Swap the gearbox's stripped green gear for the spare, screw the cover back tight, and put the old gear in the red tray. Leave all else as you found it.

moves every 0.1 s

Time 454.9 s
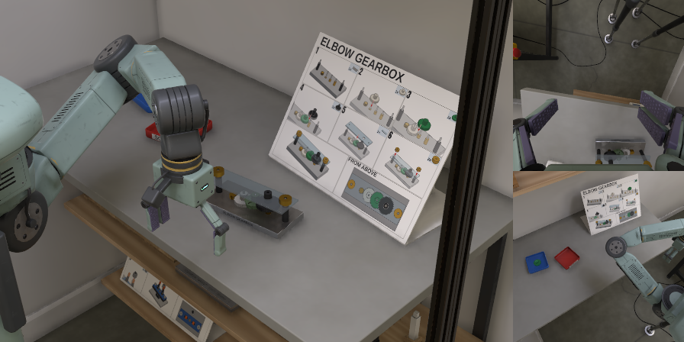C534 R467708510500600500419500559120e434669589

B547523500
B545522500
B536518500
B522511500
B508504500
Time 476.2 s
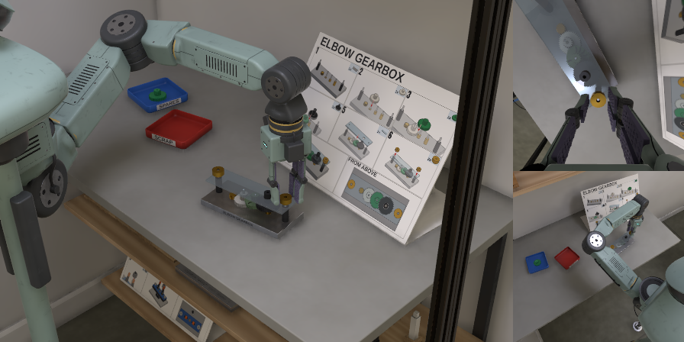C534 R509726566500600500596500529031e432667614

R500498500500555500500
R500499500500555500500
R500498500501555500500
R500498500501556500500
R500499500500556500500e504516503
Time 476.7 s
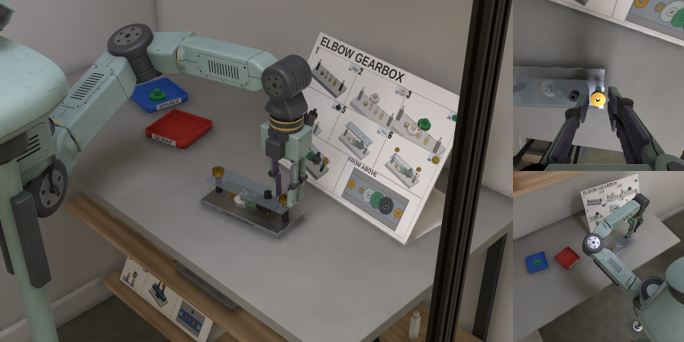C534 R509725566500600500575500434031e435675616

R500500500500556500500
R500501500500555500500
R500500500500555500500e500500500
R500500500500555500500
R500500500500555500500
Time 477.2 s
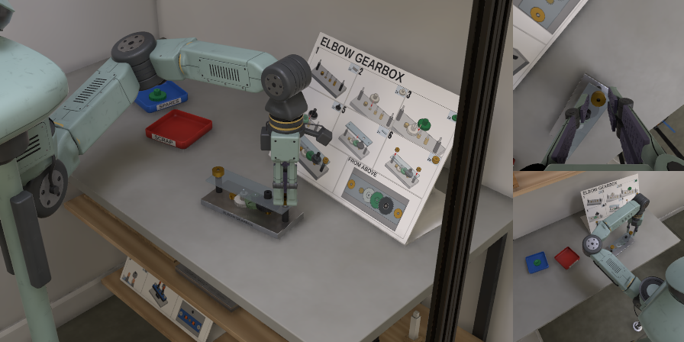C534 R509725566500600500481500402031e436680617

R500501500500556500500e499495499
R501500500500555500500
R500499500500555500500
R500500500500556500500e500500500
R500500500500556500500e499494499
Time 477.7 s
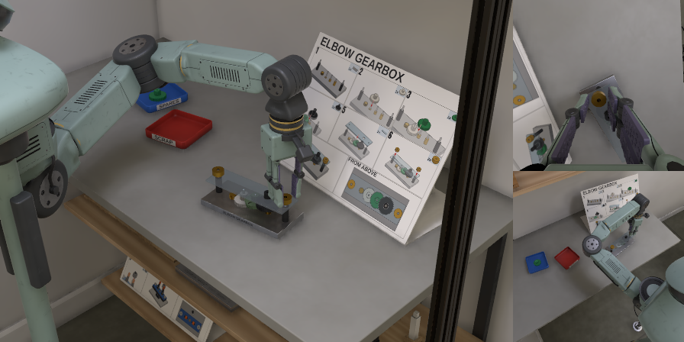C534 R509725566500600500406500467031e436680617

R499499500500556500500
R500500500500556500500e501506501
R500501500500556500500e500497499
R500500500500556500500
R500500500500556500500e501502500
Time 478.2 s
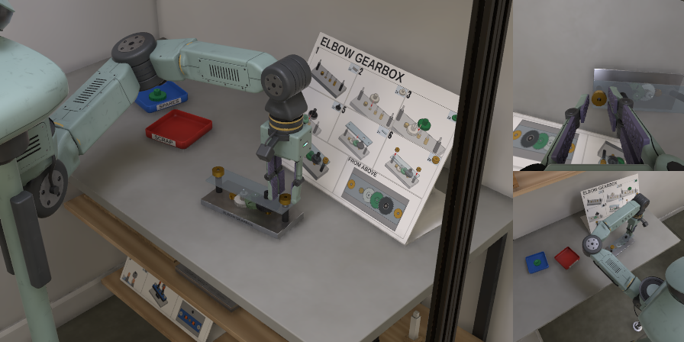C534 R509725566500600500423500564031e436680617

R500501500500556500500e498496500
R500501500500556500500
R500502500500556500500
R500503500500554500500
R500502500500543500500
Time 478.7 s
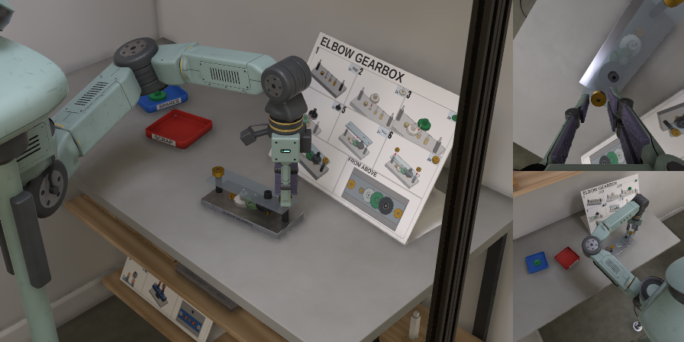C534 R509726566500600500506500600031e437683617

R500501499500530500484
R500501500500505500500
R500501500500482500500
R499500500500463500500
R499500500500451500500
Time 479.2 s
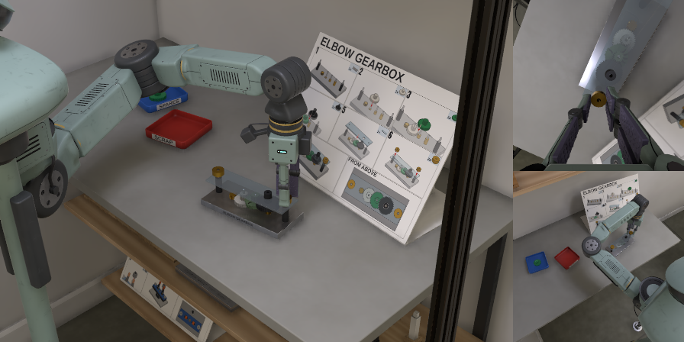C534 R509726566500600500511500599024e437683617

R499500500500446500500
R500500500500444501500
R500500500500444501500
R500500499500443500500
R500500499500444500500
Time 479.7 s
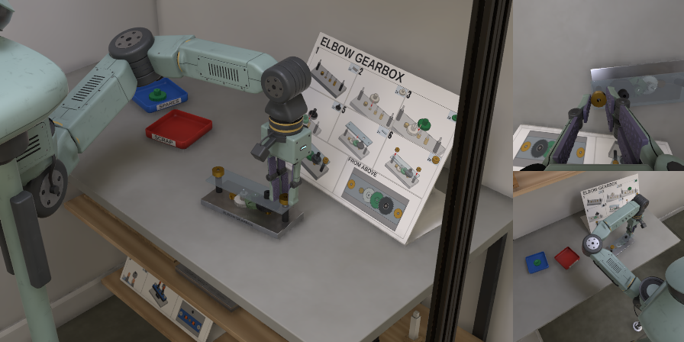C534 R509726566500600500421500561024e435676617

R500500499500445500500
R500500499500444500500e495480495
R500500499500444500500e498490497
R500500499500444500500e500499500
R500500499499445500500
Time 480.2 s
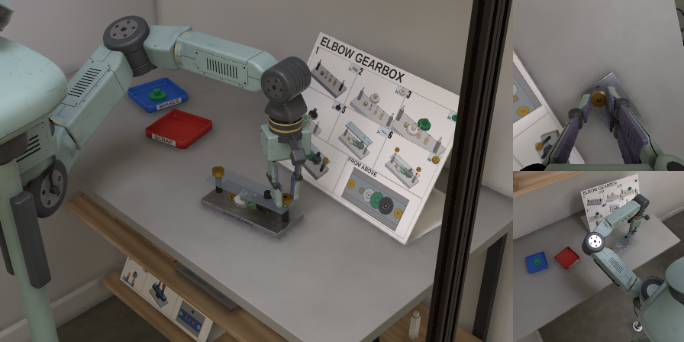C534 R509726566500600501404500472024e433670615

R501500499499445500500e500501500
R501500499500445500500e501502500
R501500499500444500500e501503501
R501500499500443499500e500502501
R501500500500445499500e499500500
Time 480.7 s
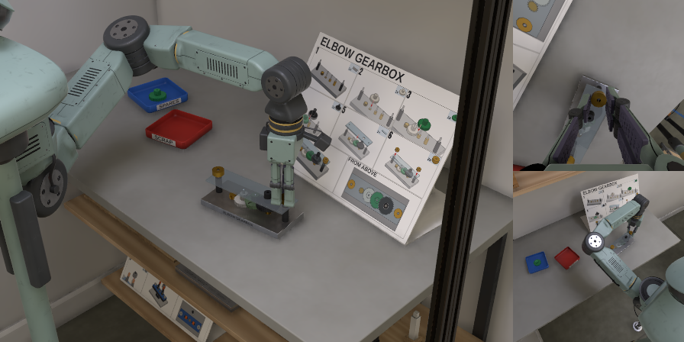C534 R508726566499600500484500401024e433670615

R501500500500444499500e500503501
R501500500500444500500
R501500500500445500500e500499500
R501500500500445499500e500502501
R501500500500445499500e500500500
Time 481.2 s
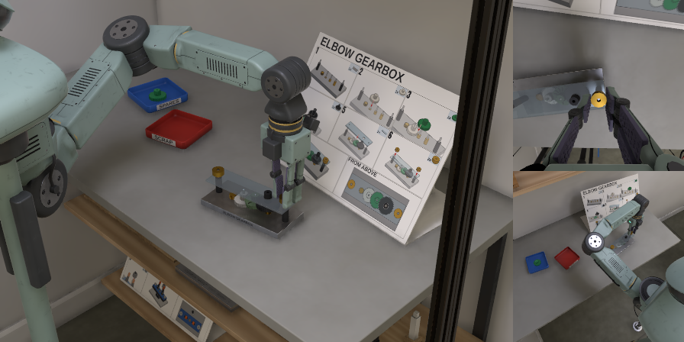C534 R508726566499600500570500429024e433670615

R501500500500444500500e501502500
R501500500500443500500
R501500500500444500500e498490497
R500500500500446500500e500499500
R500500501500455500500e501504501
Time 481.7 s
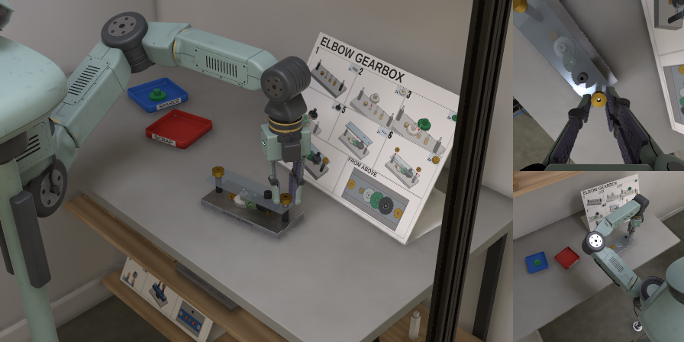C534 R509726566500600500594500534024e433668615

R500500501500468500500
R500500500501482500500
hold
hold
R500500501500512500510
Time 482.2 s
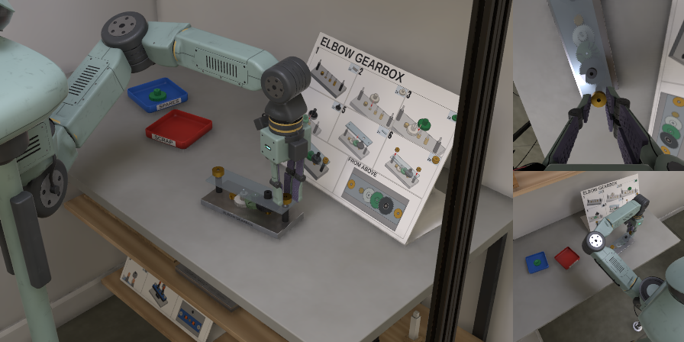C534 R509726566500600500580500560024e433668614

R500500501500525500507
R501500500500539500500
R501499499500550500500e505516504
R500498500500556500500
R500498500500555500500
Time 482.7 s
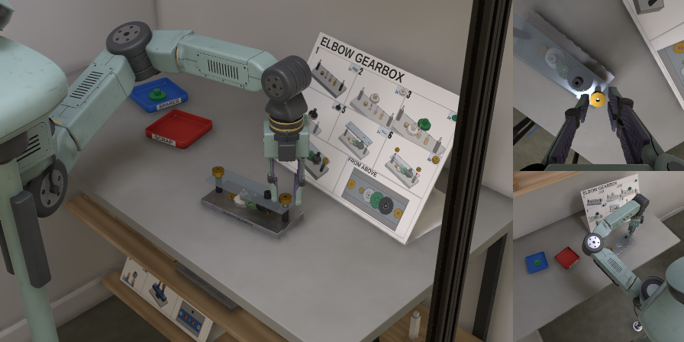C534 R509726566500600500599500490031e434674616

R500498500500556500500
R500498500500555500500
R500499500500556500500e504515502
R500500500500555500500e503506500
R500501500500555500500e500497499
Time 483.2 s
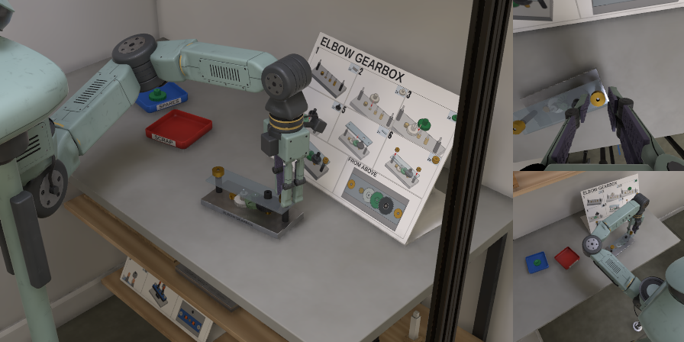C534 R509725566500600500541500409031e436680617

R500500500500555500500
R500500500500555500500e500500500
R500500500500557500500e499497500
R500500500500555499500
R500500500500556500500e501505501
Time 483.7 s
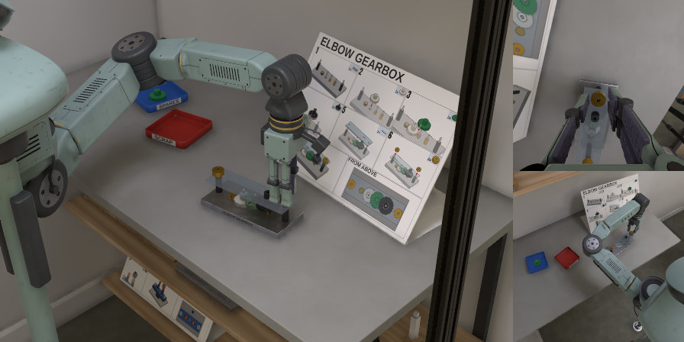C534 R509725566500600500451500413031e436680617

R500500500500555500500e500497499
R500500500500556500500
R500500500500556500500e499502501
R500500500500556500500e498496500
R500500500500555500500
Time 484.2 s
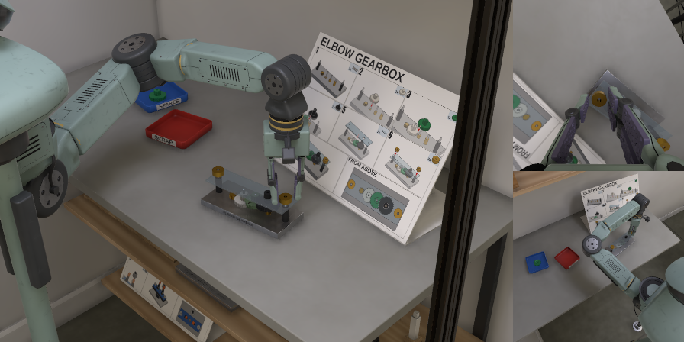C534 R509725566500600500400500508031e436679617

R500500500500555500500
R500501500500556500500e500497499
R500500500500556500500
R500500500500556500500e501503500
R500502500500557500500e499497500
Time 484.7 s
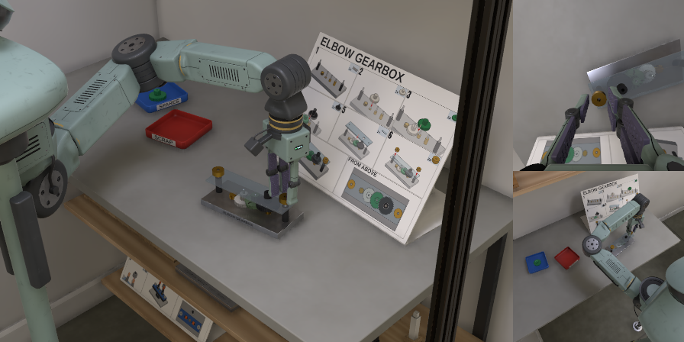C534 R509725566500600500455500589031e436681617

R500502500500556500500
R500501500500553500500e500504501
R500503500500544500500
R500502500500530500484
R500500500500506500500
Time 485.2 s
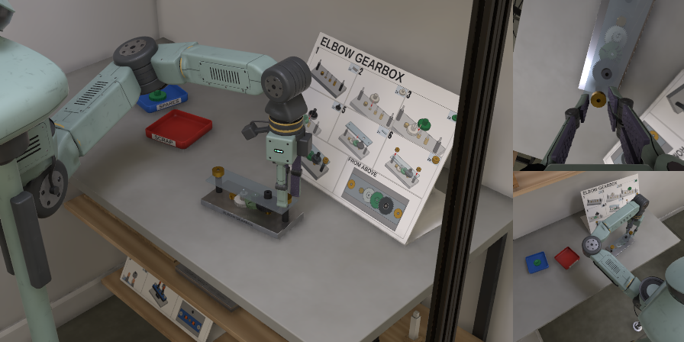C534 R509726566500600500538500592030e436682617

R500500500500484500500
R500500500500465500500
R500500500500453500500
R500500500500449500500
R500500500500448500500
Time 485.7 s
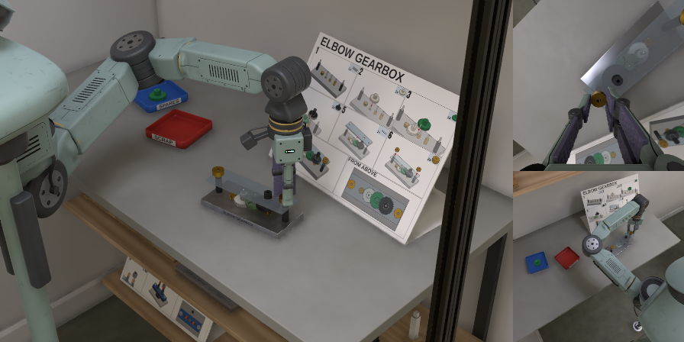C534 R509726566500600500477500597024e435678617

R500500500500448500500
R500500500500448500500
R500500499500448500500
R500500499500448500500
R500500499500448500500
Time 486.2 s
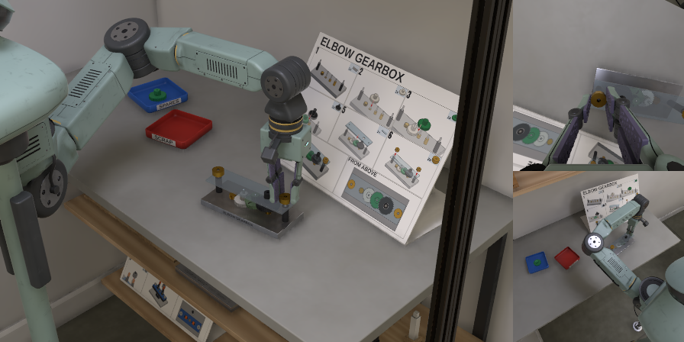C534 R509726566500600500407500536024e433671615

R500500499500448500500e500499500
R500500499500448500500
R500500499499448500500e501502500
R500500499499448500500e501504501
R501500499500449500500
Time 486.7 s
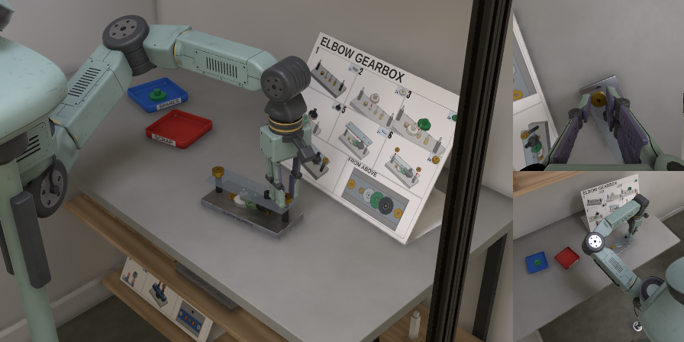C534 R509726566500600500418500443024e433670615

R501500499500448500500e501501500
R501500500500448500500e501504501
R501500500500449499500e499499500
R501500500500448499500e500502501
R501500500500447499500
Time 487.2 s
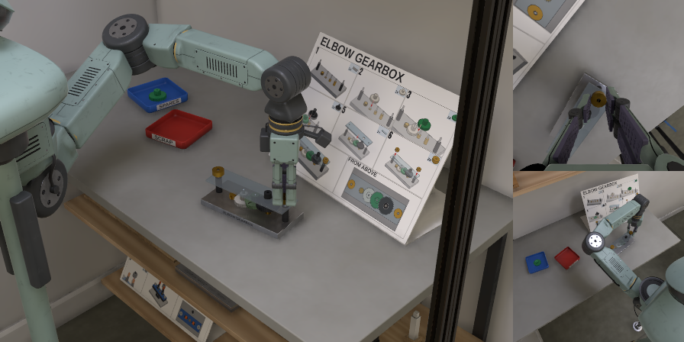C534 R508726566500600500490500401024e433670615

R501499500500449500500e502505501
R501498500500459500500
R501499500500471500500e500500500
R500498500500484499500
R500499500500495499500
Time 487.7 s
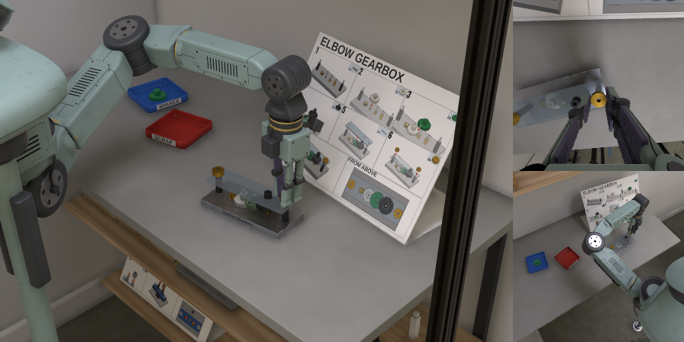C534 R509725566500600500561500421024e433670615

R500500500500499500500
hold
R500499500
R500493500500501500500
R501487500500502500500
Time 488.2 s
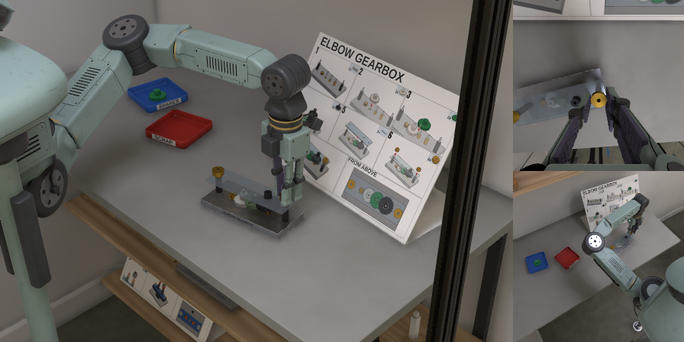C534 R509724566500600500561500421024e433669615

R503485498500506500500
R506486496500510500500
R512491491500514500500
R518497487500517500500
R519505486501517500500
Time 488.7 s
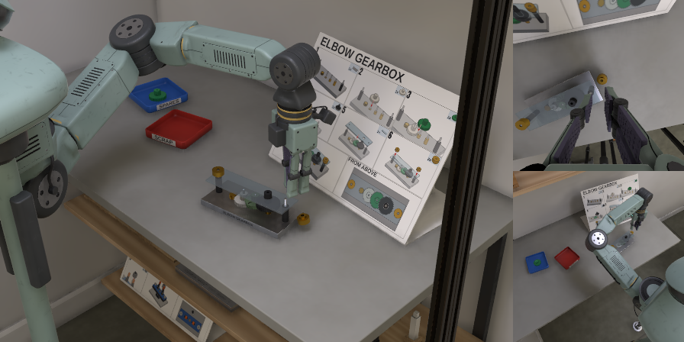C534 R514719562500600499544500410016e438669611

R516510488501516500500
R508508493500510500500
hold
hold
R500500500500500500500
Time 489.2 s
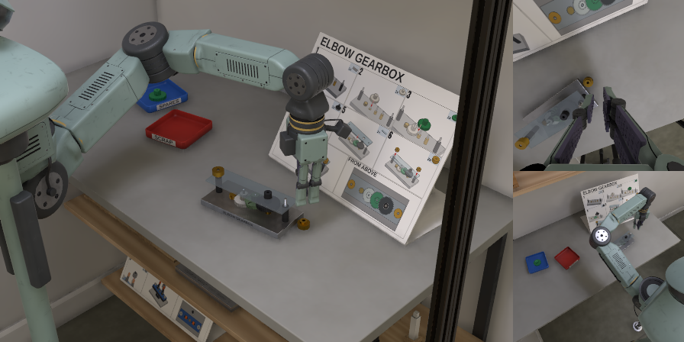C534 R518722559499600500530500404015e443671609

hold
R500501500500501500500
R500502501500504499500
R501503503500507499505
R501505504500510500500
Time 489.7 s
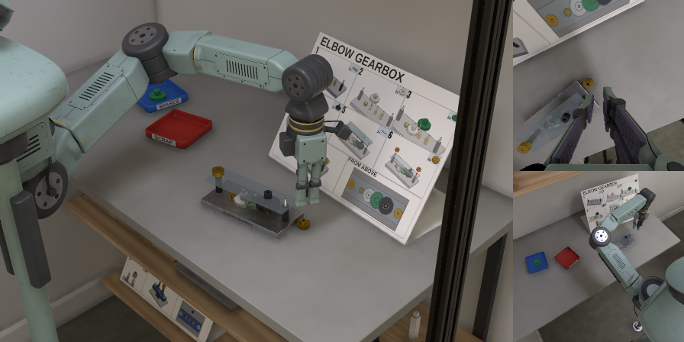C534 R518722559500600500526500403015e443672609

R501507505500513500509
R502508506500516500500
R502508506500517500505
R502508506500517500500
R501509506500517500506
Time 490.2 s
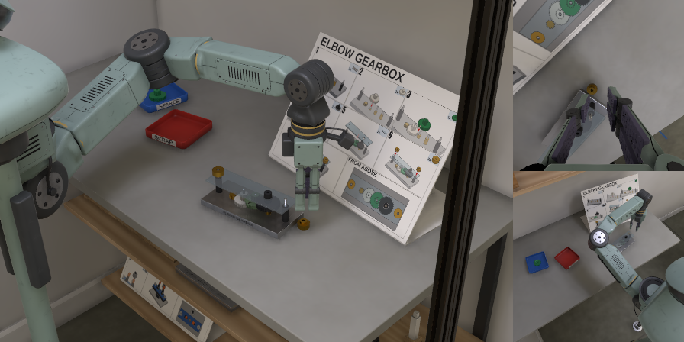C534 R519726562500600500496500400029e443676611

R502510507500517500500
R502511506500517500504
R501513505500515500500
R501514504500512500500
R500514502500508500500
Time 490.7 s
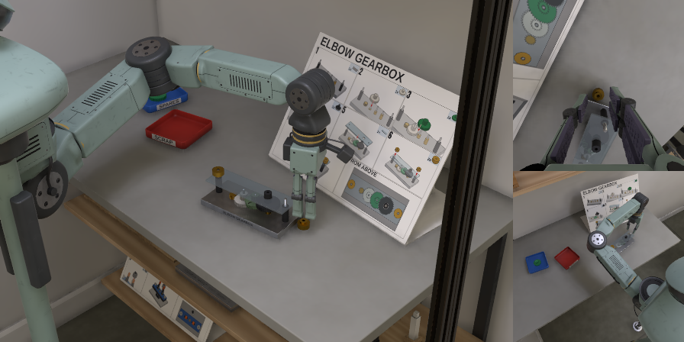C534 R520733565500600500467500406036e443681613

R500513500500504500500
R500508500
hold
R500500500500500500500
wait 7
R500500501
hold
hold
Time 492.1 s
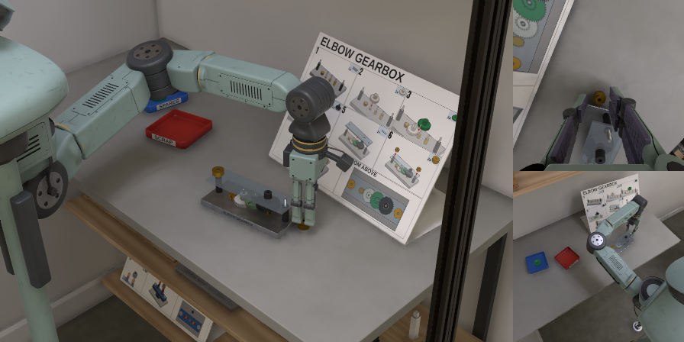C534 R520736566500600500464500407036e443682613

hold
R499507500
R499513499
R499515500500501500500
R500513500
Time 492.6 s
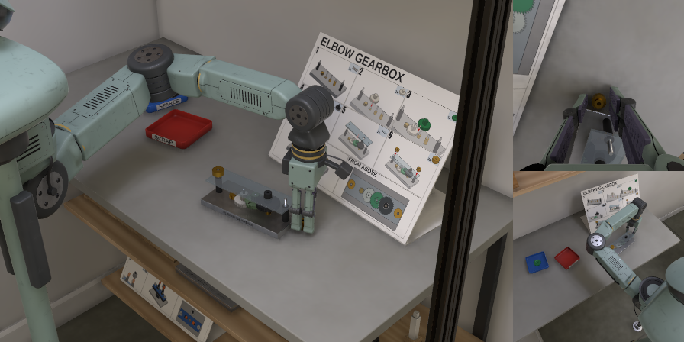C534 R519741566500600500463500407036e443684614

R500508500500500499500
hold
hold
R500500500500500500479
hold
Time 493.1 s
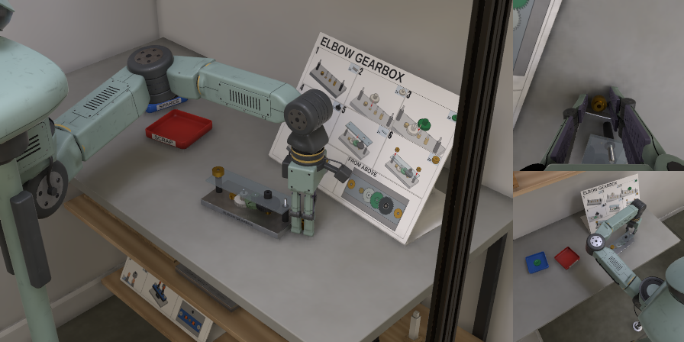C534 R519743566500600500463500407033e443685614

hold
hold
hold
hold
hold
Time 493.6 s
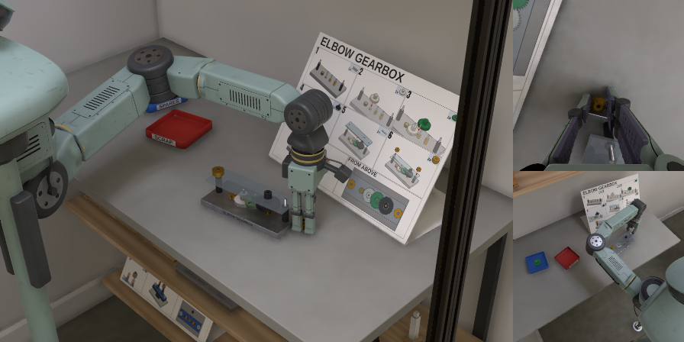C534 R519743566500600500463500407025e443685614

hold
R500499500
R500492500
R500485499
R500487498502497497500
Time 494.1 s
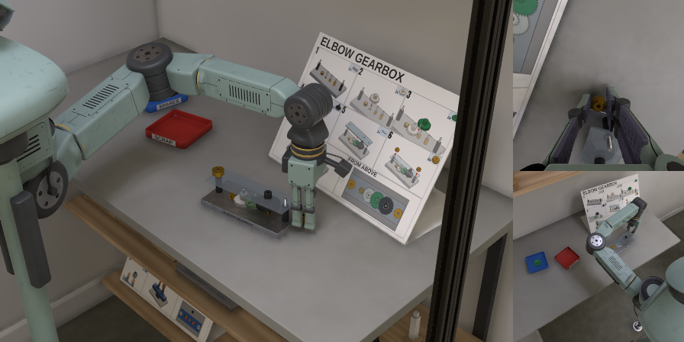C534 R519739565501600500464501407024e443684614

R501494496504495494500
R500498494505493492500
R500499493505492491500
R500500493505492491500
R500501494504493491500
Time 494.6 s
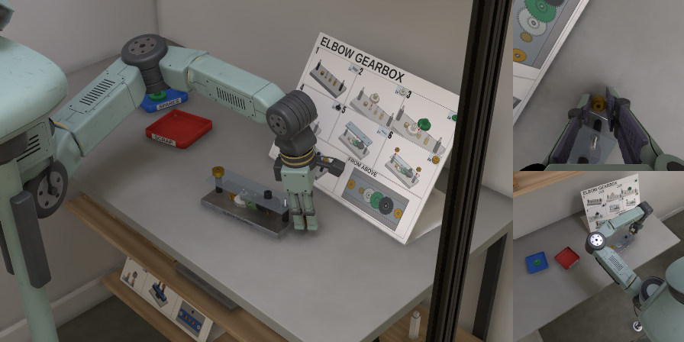C534 R519738562515598511478514404024e441679614

R500501494504492490500
R500500493504492490500
R499500493504493490500
R500500493504493490500e501496498
R500500493503492490500e502498498
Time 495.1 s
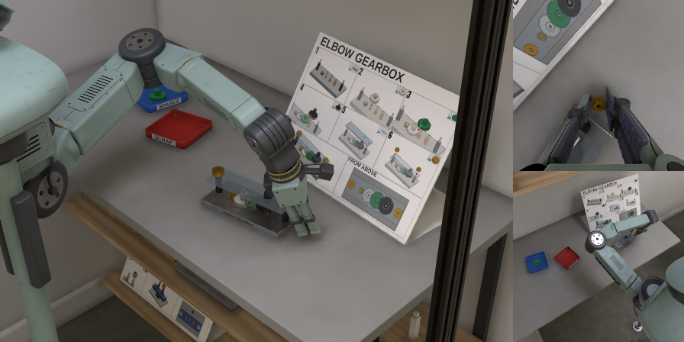C534 R519738558532593521495524403024e440676613

R500500493503493490500
R500501493503493489500
R500501493503493489500
R500500493503493489500
R499500493503493489500
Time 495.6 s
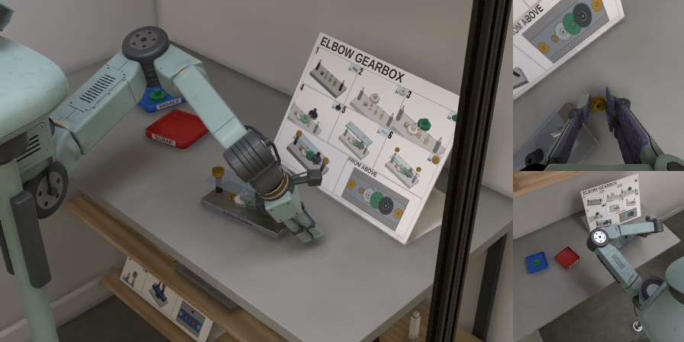C534 R519739555546583531513528405024e442674611

R499500493502493488500
R500500493502494488500
R500500493502494489500
R500500494501494489500
R499500493501495488500
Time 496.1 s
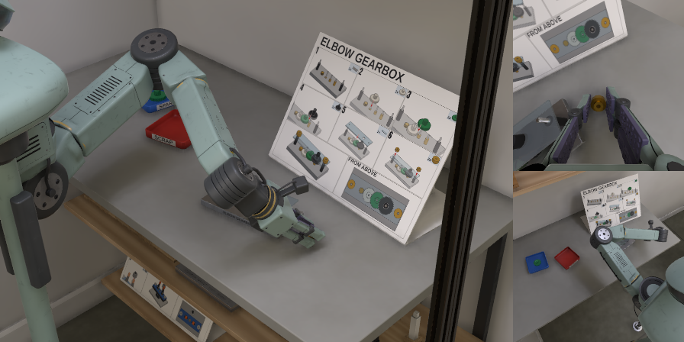C534 R519738551559571539531525408024e447674608

R499500493501495488500
R500500493501495488500
R500501493501494488500
R500500493501495488500
R499500493501496488500
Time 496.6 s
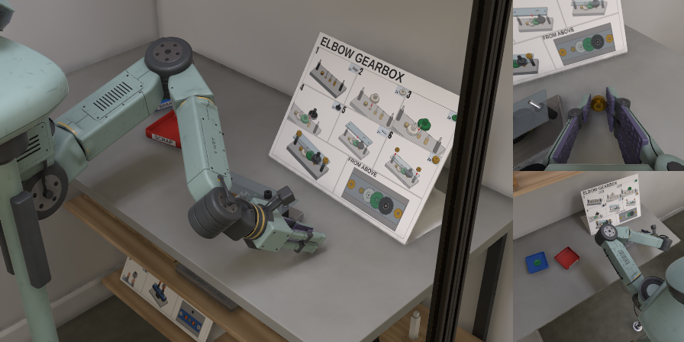C534 R519739547569555546544518412024e453676603

R499500493501496487500
R500500493500496487500e515498482
R500500493500496487500e515491479
R499500493500496488500e515496480
R499501493500497489500e514496481
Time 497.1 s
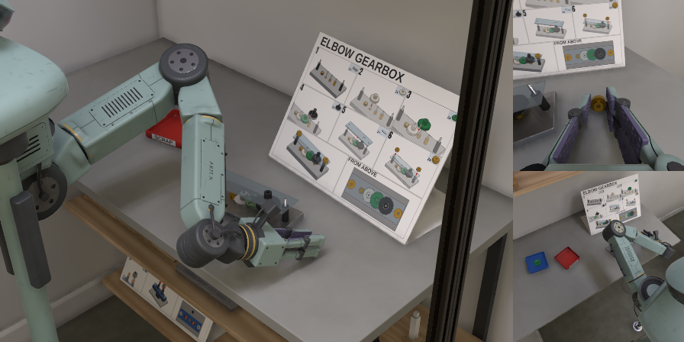C534 R519739544577538552553507416024e461676594

R500502494500498490500e513494479
R500503496500498492500e511495482
R500505498500499495500e508499485
R500505499500499498500e504498494
hold
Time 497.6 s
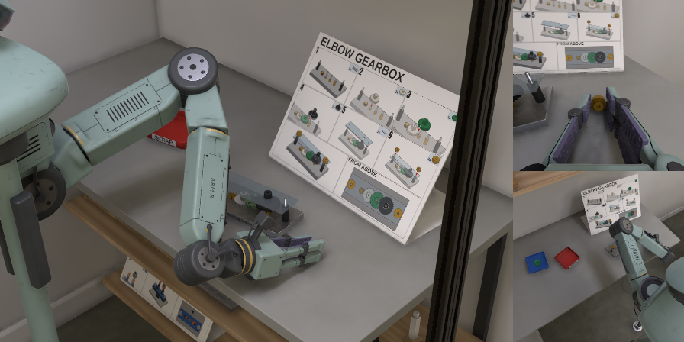C534 R519741542579529553556501417024e466674585

hold
hold
R500500500500500500512
hold
hold
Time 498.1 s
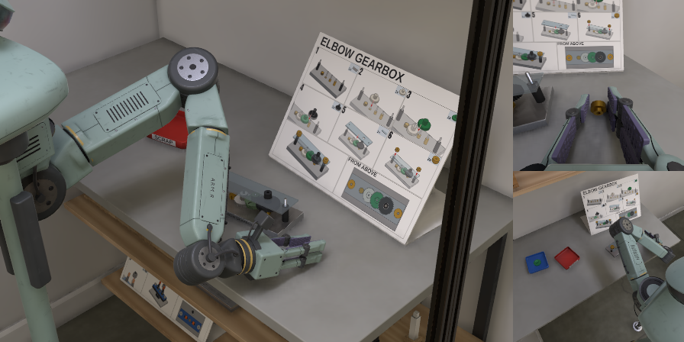C534 R519741542579529553556501417033e466674585

hold
hold
hold
R500499500498500503500
R501496501493500509500
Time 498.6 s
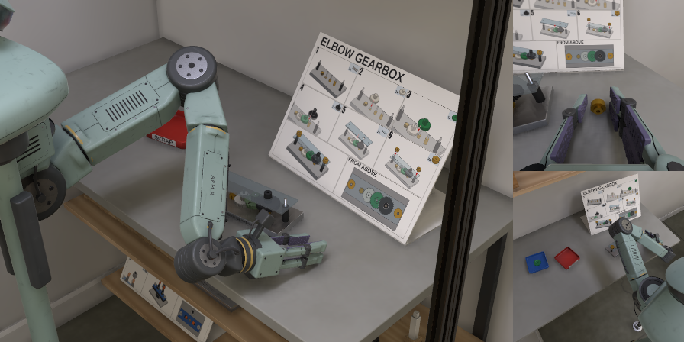C534 R519740542578533553556501417037e466674586

R502494501490500514500
R502494501489500516500
R502495501490501516500
R502494502489501516500
R502494502489500515500e484505520
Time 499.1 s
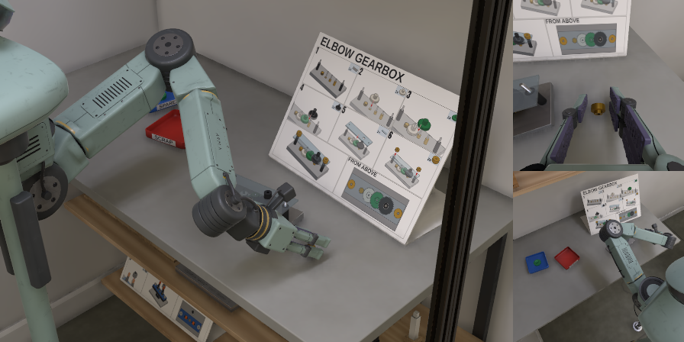C534 R520737543564564543555501417037e455670597

R502495501489500515500e489517520
R502496501489500516500e492519517
R502496502490500516500
R502495502490500515500
R502495501489500515500
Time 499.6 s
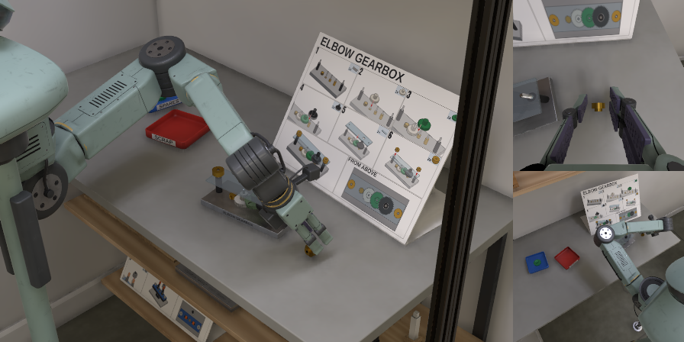C534 R521735543544585530555501417037e451677605

R503496502489500515500
R503497502490500515500e501503500
R502497502490500515500
R502495501490500516500
R502496502489500516500
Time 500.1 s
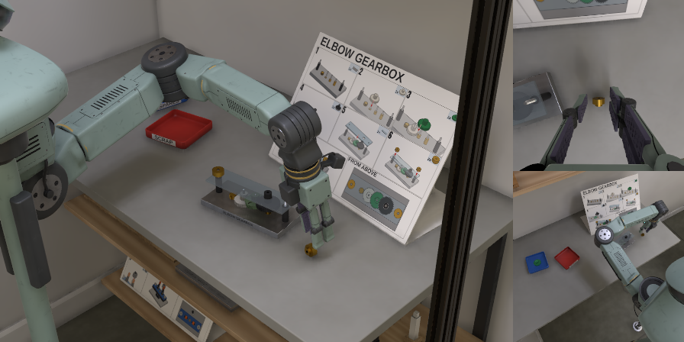C534 R522732544514599510555500416037e452680605

R503497501489500515500
R502498501492500512500
hold
hold
R499500500500500500500
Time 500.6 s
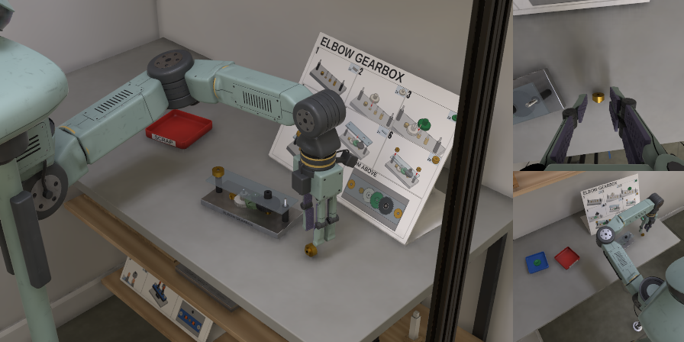C534 R522732545500600500555500416037e455683603

R500500500
hold
hold
R500501500499500502500
R501502501497500505500
R502503502494500508500
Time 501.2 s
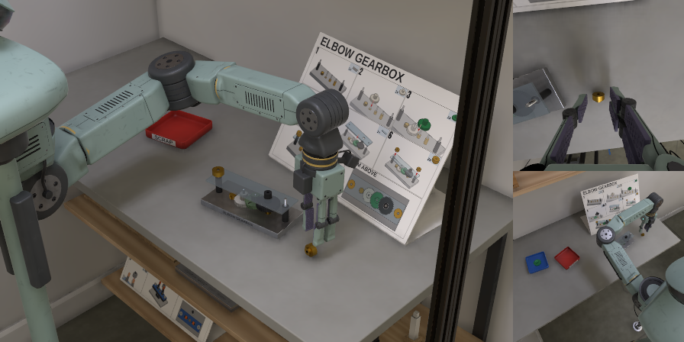C534 R523732545497600498555500416037e456684603

R503504502493499510500
R502505502492499512500e509504492
R503505502491500513500e508500491
R503504503491500513500e511503489
R503505502491500514500e513504486
